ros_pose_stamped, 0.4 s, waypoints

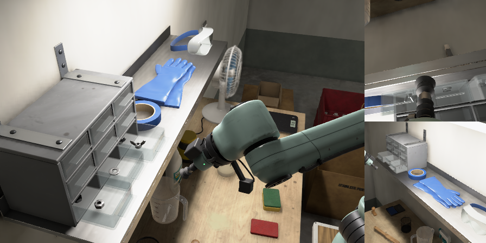R 733 151 1454, 63 0 -78, 1 100 0, 40. Camera 575 661 1974, 25 -77 -58, -95 -30 0
pose: {position: {x: 0.7329, y: 0.1513, z: 1.4536}, orientation: {x: 0.003, y: 0.943, z: -0.001, w: 0.332}}
gripper: {position: 0.0400}

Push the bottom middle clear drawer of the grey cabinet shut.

pose: {position: {x: 0.7874, y: 0.1772, z: 1.4630}, orientation: {x: 0.000, y: 0.878, z: -0.001, w: 0.478}}
